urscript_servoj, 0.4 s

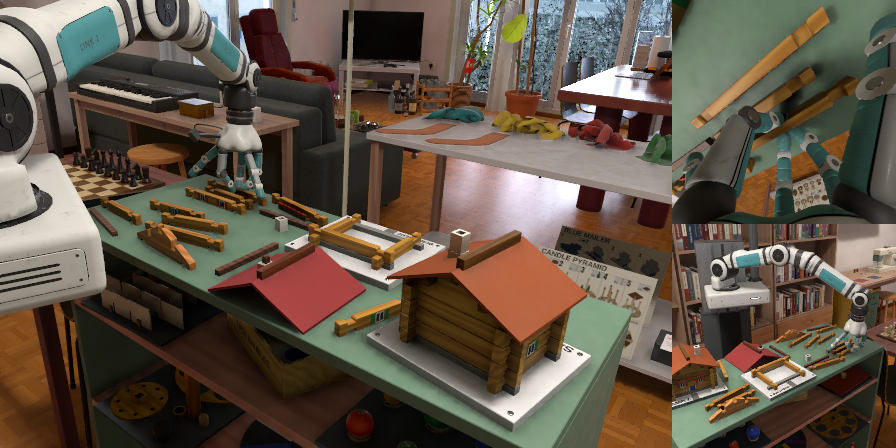R joints -44 68 50 3 68 22, 552 494 24, -10 -4 -99, 93 36 -11, 11, tips 0 -14 146, 112 -37 129, 8 11 146, -7 11 145, -112 -37 130. Torso joints 722. Base. Camera 87 -694 470, 49 78 -39, 85 -52 3
servoj([-0.7704, 1.1908, 0.8653, 0.0473, 1.1795, 0.3840])
rq_move(237)
set_thumb([0.000, -0.014, 0.146])
set_index([0.112, -0.037, 0.129])
set_middle([0.008, 0.011, 0.146])
set_ring([-0.007, 0.011, 0.145])
set_little([-0.112, -0.037, 0.130])
set_torso([0.722])
set_base([0.000, 0.000, 0.0000])

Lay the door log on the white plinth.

servoj([-0.7572, 1.1251, 0.9169, 0.0458, 1.1937, 0.3720])
rq_move(255)
set_thumb([0.000, 0.008, 0.130])
set_index([0.102, -0.033, 0.138])
set_middle([-0.003, -0.005, 0.133])
set_ring([0.003, -0.005, 0.133])
set_little([-0.102, -0.033, 0.138])
set_base([0.000, 0.000, 0.0001])
